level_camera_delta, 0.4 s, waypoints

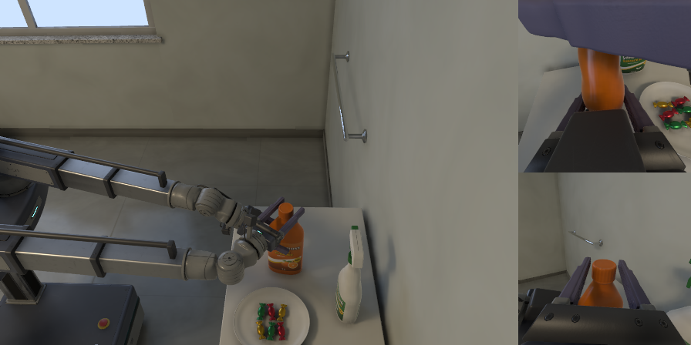R 53 824 789, 62 0 79, 79 1 -62, 52. L 42 943 776, 85 50 -16, -19 0 -98, 59. Camera 1065, -2 66 75, 100 3 0

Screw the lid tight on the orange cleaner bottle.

R499500501500494500500 L500500499500500500490
